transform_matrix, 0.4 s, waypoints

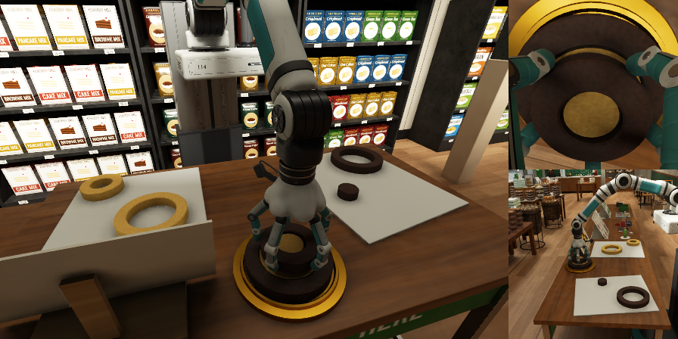R 708 -13 71, 0 0 -100, 62 78 0, 110, tips 0 -66 146, 58 -20 147, 36 49 147, -37 50 146, -59 -20 146. Base. Camera 1014 -205 431, -82 32 -48, 37 93 -1
matrix: -0.784 0.621 -0.003 0.708 0.621 0.784 -0.001 -0.013 0.001 -0.003 -1.000 0.071; gripper: 0.110; thumb: 0.000 -0.066 0.146; index: 0.058 -0.020 0.147; middle: 0.036 0.049 0.147; ring: -0.037 0.050 0.146; little: -0.059 -0.020 0.146
base: 0.000 0.000 0.000

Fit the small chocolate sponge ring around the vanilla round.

matrix: -0.784 0.621 -0.001 0.707 0.621 0.784 -0.002 -0.013 0.000 -0.002 -1.000 0.065; gripper: 0.109; thumb: 0.000 -0.062 0.146; index: 0.060 -0.020 0.147; middle: 0.036 0.051 0.147; ring: -0.037 0.051 0.146; little: -0.059 -0.019 0.146
